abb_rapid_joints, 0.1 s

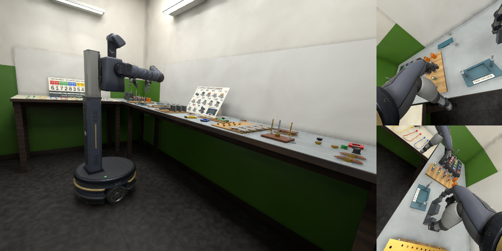R joints 85 2 -69 78 83 -72 -5, 511 165 1036, 0 0 -100, 21 98 0, 54, tips 15 -1 124, 16 93 126, 6 45 63, -10 43 56, -22 41 51. L joints 82 90 -67 124 73 -75 44, 455 396 1027, 0 0 -100, -99 -14 0, 96, tips 15 12 123, 21 -106 124, 4 -106 125, -13 -107 122, -28 -104 102. Torso joints 651. Base. Camera -567 -1608 1025, 70 69 -19, 71 -70 8
T_ROB_R: MoveAbsJ [85.4,1.6,-68.9,77.5,83.3,-72.3,-4.7], vmax, fine, tool0;
T_ROB_R: g_MoveTo 54.4;
T_ROB_R: Set_thumb [15.0,-0.8,124.4];
T_ROB_R: Set_index [15.8,92.7,126.1];
T_ROB_R: Set_middle [6.5,44.6,62.6];
T_ROB_R: Set_ring [-9.9,42.8,55.7];
T_ROB_R: Set_little [-21.7,41.4,51.2];
T_ROB_L: MoveAbsJ [81.8,89.9,-67.5,124.3,72.9,-74.7,44.3], vmax, fine, tool0;
T_ROB_L: g_MoveTo 96.0;
T_ROB_L: Set_thumb [15.1,12.0,123.1];
T_ROB_L: Set_index [21.1,-105.7,124.2];
T_ROB_L: Set_middle [4.0,-106.2,125.3];
T_ROB_L: Set_ring [-12.5,-106.9,121.5];
T_ROB_L: Set_little [-28.1,-104.4,102.2];
Set_torso [650.9];
Set_base [0.0,0.0,0.0];

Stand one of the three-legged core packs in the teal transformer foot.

T_ROB_R: MoveAbsJ [85.6,1.7,-68.8,77.7,83.4,-72.5,-4.6], vmax, fine, tool0;
T_ROB_R: g_MoveTo 39.3;
T_ROB_R: Set_thumb [15.9,16.1,125.2];
T_ROB_R: Set_index [15.6,76.5,126.6];
T_ROB_R: Set_middle [6.5,44.6,62.5];
T_ROB_R: Set_ring [-10.1,42.7,55.6];
T_ROB_R: Set_little [-21.2,41.0,51.6];
T_ROB_L: MoveAbsJ [81.8,90.0,-67.4,124.5,72.9,-74.8,44.4], vmax, fine, tool0;
Set_base [16.8,0.8,5.8];
